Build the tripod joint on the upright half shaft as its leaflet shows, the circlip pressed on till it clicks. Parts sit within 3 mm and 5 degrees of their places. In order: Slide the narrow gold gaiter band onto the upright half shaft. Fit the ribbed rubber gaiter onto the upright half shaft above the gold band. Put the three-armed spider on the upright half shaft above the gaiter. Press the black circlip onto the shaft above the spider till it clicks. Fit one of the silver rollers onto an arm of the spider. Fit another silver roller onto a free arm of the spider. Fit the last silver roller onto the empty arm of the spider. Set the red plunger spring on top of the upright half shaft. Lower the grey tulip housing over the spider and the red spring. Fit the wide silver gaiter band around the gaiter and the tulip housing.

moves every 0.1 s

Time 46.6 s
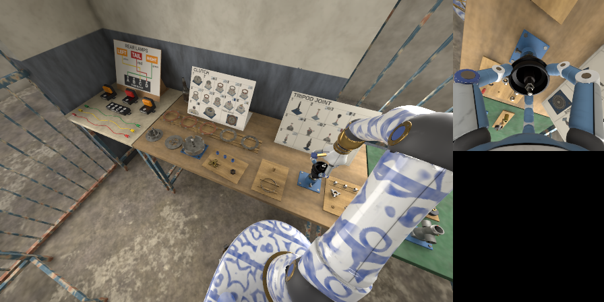C554 R607662342498600500540500591062t500463641i533521641m465521642e576549286

R498502500500500499500
R496504501500499498500
R497505501
R498505500
R499504500
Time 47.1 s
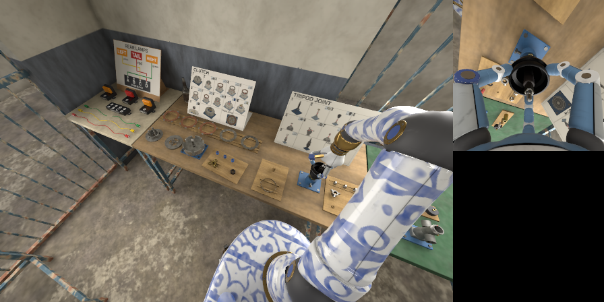C554 R606664342500600500540500592062t500463641i533521641m465521642e575549287

hold
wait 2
Rt500504499i491497498m510496498
Rt500501500i499500500m501500500
Rt500499501i501500501m499500501
Rt500498502i501501502m499501502
